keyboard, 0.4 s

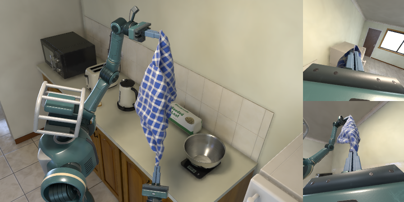R 44 941 826, 8 -71 70, 97 -11 -22, 2. L 41 424 1098, 86 0 -52, -52 0 -86, 2. Camera 1321, 1 57 82, 100 -2 0

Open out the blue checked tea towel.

R> x2 L> x2
